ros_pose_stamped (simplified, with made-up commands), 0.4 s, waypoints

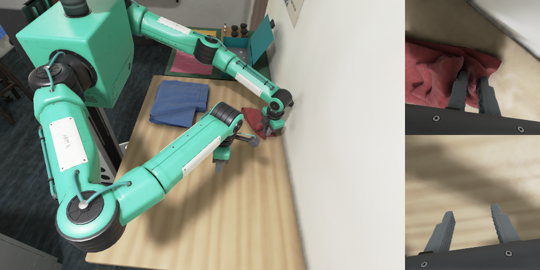R 538 -288 170, 0 1 -100, 0 -100 -1, 52. L 763 0 16, 1 8 -100, 45 -89 -7, 15. Base. Camera 504 -701 804, -4 63 -77, 100 9 3
right_pose: {position: {x: 0.5381, y: -0.2881, z: 0.1695}, orientation: {x: -1.000, y: -0.001, z: 0.002, w: 0.003}}
right_gripper: {position: 0.0516}
left_pose: {position: {x: 0.7627, y: -0.0001, z: 0.0160}, orientation: {x: -0.973, y: -0.230, z: -0.012, w: 0.036}}
left_gripper: {position: 0.0153}
base: {forward: 0.0000, left: 0.0000, turn_left: 0.000}

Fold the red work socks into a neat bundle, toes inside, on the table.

right_pose: {position: {x: 0.5384, y: -0.2879, z: 0.1694}, orientation: {x: -1.000, y: -0.001, z: 0.002, w: 0.003}}
left_pose: {position: {x: 0.7603, y: 0.0051, z: 0.0127}, orientation: {x: -0.972, y: -0.231, z: -0.013, w: 0.044}}
left_gripper: {position: 0.0082}
